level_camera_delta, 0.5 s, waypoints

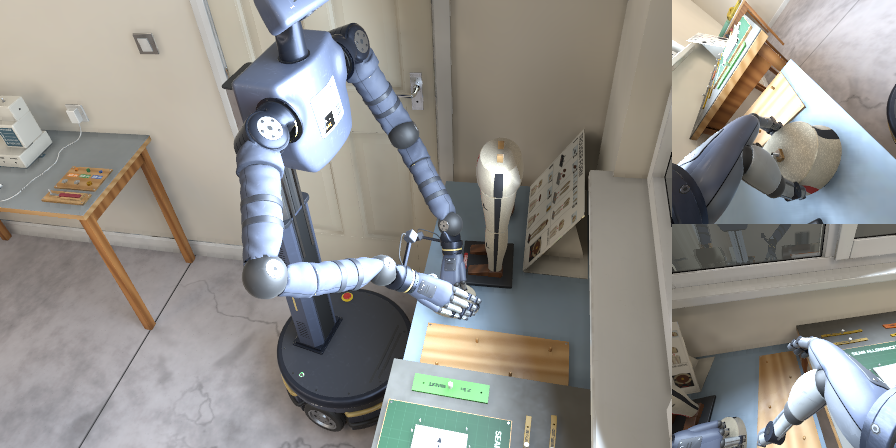R 121 1184 985, 43 76 48, 75 0 -66, 96, tips 15 -23 117, 21 117 118, 4 117 119, -13 117 115, -28 114 95. L 144 1438 1182, 17 98 -5, 28 0 96, 84, tips 16 2 125, 24 -97 125, 6 -97 125, -10 -40 61, -21 -40 56. Base. Camera 1477, -10 68 73, 99 15 0

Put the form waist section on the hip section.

R500500500500500500500t500500500i500500500m500500500r500499500l500500500 L500427499500500500485t501455497i498525501m500523498r500499495l500500497 B500500500
